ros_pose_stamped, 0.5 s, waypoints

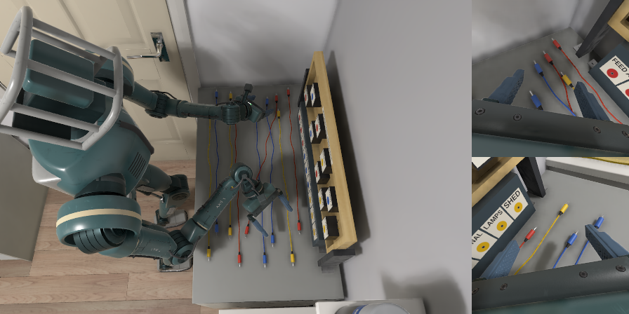R 498 -196 82, 45 -65 -61, -82 -57 -1, 108. L 542 261 85, 64 48 -60, 60 -80 0, 83. Base. Camera 342 -460 1173, 5 43 -90, 98 -17 -3
right_pose: {position: {x: 0.4977, y: -0.1963, z: 0.0821}, orientation: {x: 0.793, y: -0.419, z: 0.394, w: 0.203}}
right_gripper: {position: 0.1085}
left_pose: {position: {x: 0.5417, y: 0.2612, z: 0.0849}, orientation: {x: -0.848, y: -0.285, z: -0.424, w: 0.142}}
left_gripper: {position: 0.0832}
base: {forward: 0.0000, left: 0.0000, turn_left: 0.000}

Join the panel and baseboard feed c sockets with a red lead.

right_pose: {position: {x: 0.5646, y: -0.1704, z: 0.0495}, orientation: {x: 0.745, y: -0.500, z: 0.368, w: 0.245}}
right_gripper: {position: 0.0414}
left_pose: {position: {x: 0.6325, y: 0.3156, z: 0.0631}, orientation: {x: -0.848, y: -0.285, z: -0.424, w: 0.142}}
left_gripper: {position: 0.0412}
base: {forward: -0.0002, left: 0.0001, turn_left: 0.000}
